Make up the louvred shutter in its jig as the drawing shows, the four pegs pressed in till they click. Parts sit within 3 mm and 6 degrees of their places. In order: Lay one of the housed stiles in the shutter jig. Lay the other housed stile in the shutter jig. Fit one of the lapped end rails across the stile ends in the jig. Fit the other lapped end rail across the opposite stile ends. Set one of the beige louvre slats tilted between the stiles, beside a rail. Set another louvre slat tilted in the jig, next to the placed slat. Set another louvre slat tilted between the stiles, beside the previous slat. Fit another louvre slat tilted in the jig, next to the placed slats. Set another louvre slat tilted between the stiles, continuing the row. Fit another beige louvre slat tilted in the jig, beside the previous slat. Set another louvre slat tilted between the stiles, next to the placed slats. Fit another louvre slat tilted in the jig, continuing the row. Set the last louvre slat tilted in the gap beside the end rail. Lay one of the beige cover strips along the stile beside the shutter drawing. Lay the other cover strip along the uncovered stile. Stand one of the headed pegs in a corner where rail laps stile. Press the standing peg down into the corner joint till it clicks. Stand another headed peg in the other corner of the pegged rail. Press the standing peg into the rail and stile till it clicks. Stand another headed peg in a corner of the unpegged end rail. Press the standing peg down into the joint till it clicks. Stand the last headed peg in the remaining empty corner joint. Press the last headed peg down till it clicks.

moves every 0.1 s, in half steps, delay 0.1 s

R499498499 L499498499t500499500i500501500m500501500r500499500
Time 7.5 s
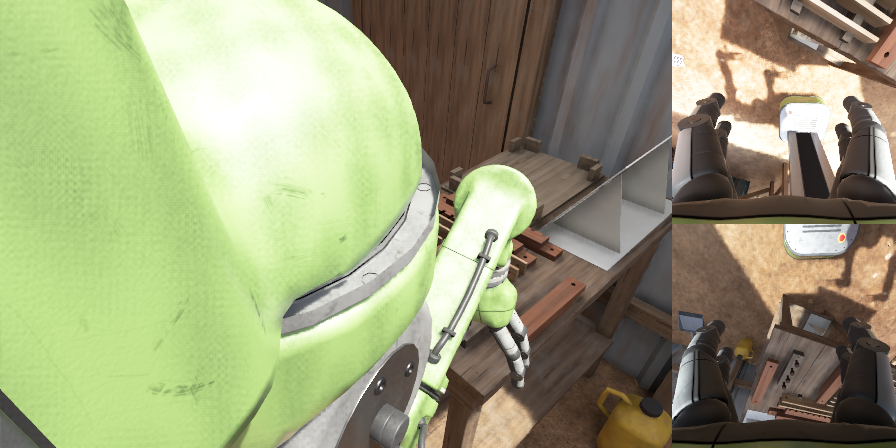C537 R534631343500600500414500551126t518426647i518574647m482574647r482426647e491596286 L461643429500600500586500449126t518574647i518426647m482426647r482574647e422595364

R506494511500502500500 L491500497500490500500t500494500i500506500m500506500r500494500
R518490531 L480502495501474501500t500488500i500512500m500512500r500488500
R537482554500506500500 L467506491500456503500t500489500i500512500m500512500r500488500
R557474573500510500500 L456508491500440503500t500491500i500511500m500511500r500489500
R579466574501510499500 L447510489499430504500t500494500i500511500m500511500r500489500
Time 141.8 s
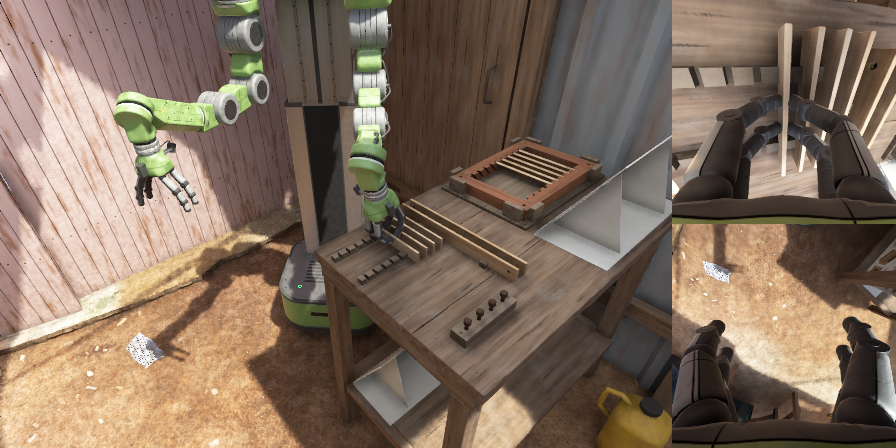C537 R370649486500600500596500471126t518426647i518574647m482574647r482426647e399611553 L519675469521596516577474558001t519509646i518492646m482492646r482509646e511624536

L504448507
L522428515500500497500r500464475
L542420526503500494500t499475485
L572446543507500490500
L597478558511500486500
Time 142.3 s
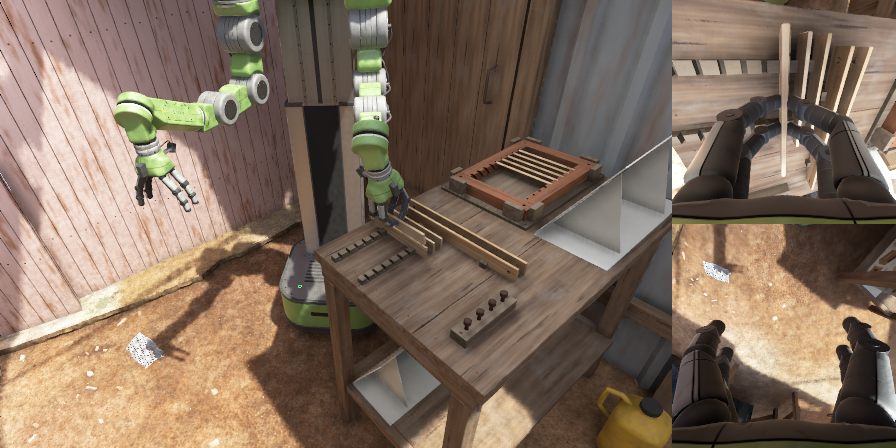C537 R370649486500600500596500471126t518426647i518574647m482574647r482426647e399611553 L525659473524596516577471558000t519508645i518492646m482492646r482508645e514614540

L607496565512500484500
L609500565512500484500
L609500565512500484500
L608500563512500484500
L608500566511500483500
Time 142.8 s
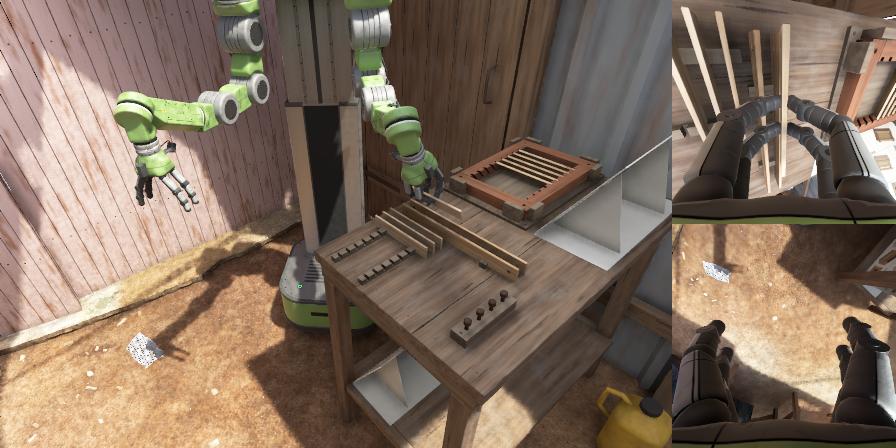C537 R370649486500600500596500471126t518426647i518574647m482574647r482426647e399611553 L553657490536590525572456554000t518508645i518492646m482492646r482508645e520614550

L608500566511500483500
L608500566511500483500
L609500565511500483500
L609500565509502484500
L608500563509502484500
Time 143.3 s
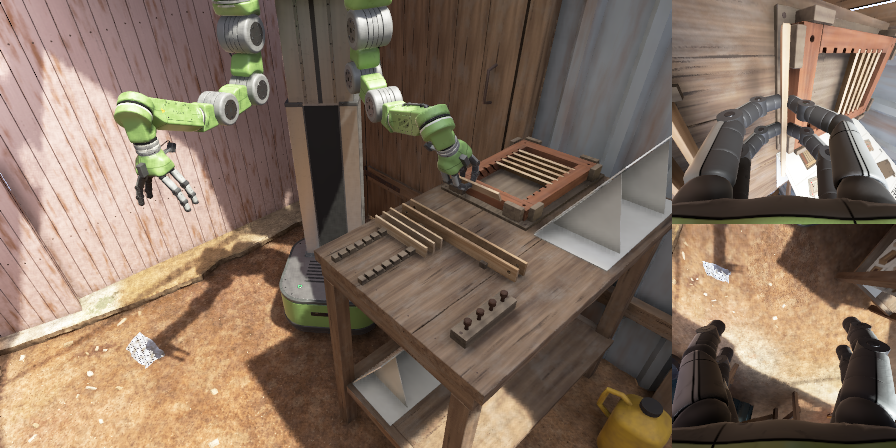C537 R370649486500600500596500471126t518426647i518574647m482574647r482426647e399611553 L582657507548581533565442549000t518508645i518492646m482492646r482508645e525620558

L608500566511500483500
L607502565511500483500
L597514561508502486500
L584526554505502489500
L559532539
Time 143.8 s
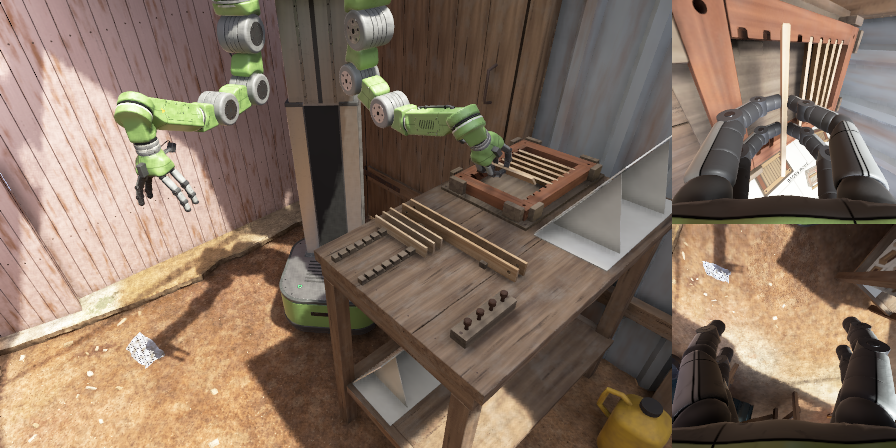C537 R370649486500600500596500471126t518426647i518574647m482574647r482426647e399611553 L609659524557572539558431543000t518508645i518492646m482492646r482508645e530626562

L535530524
L516520512
hold
hold
hold
